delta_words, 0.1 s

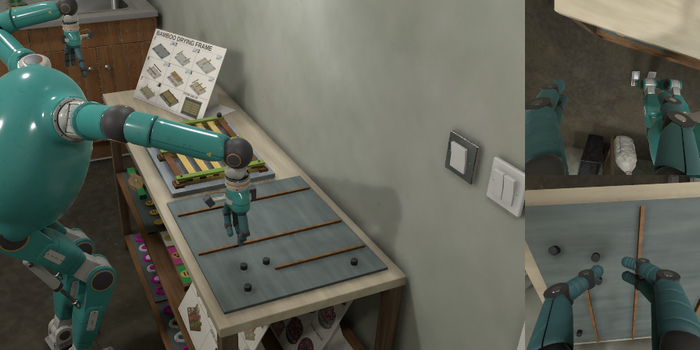R -62 867 1261, -2 100 4, -38 -5 92, 25, tips 0 -22 145, 12 21 146, -12 21 146. L -710 767 2239, 0 100 0, 58 0 -82, 126, tips 0 75 145, 12 -74 147, -12 -74 147. Base. Camera 958, 0 48 88, 100 0 0

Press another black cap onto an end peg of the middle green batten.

R right 13 down 23 near 26 tipaway 0 close 1t500501500i500500500m500501500 L right 0 tipaway 0 B500500500
